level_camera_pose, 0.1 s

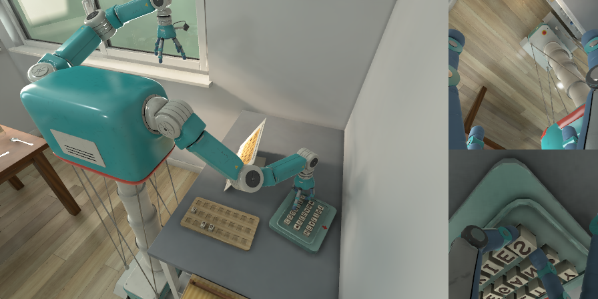R 350 845 669, 10 99 -10, 78 -14 -60, 20, tips 0 -16 123, 90 0 114, 0 17 123, -90 0 113. L -245 354 1072, 0 100 0, 92 0 -39, 126, tips 0 73 123, 73 0 123, 0 -73 123, -73 0 123. Base. Camera 894, 0 65 76, 100 0 0
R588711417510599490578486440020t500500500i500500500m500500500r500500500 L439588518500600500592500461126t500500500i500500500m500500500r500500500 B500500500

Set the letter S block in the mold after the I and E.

R587712417509599491579488440005t500502499i503500496m500498499r497500496
